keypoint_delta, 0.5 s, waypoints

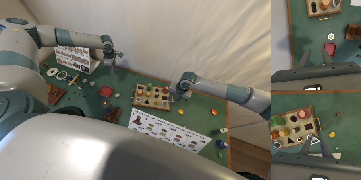R 269 686 300, 0 100 0, 85 0 -53, 39. L -169 634 526, 0 100 0, -17 0 -99, 45. Base. Camera 812, 0 87 49, 100 0 0

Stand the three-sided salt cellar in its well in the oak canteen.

R357517519513500499489500501 L500500500500500500500500500 B500500500
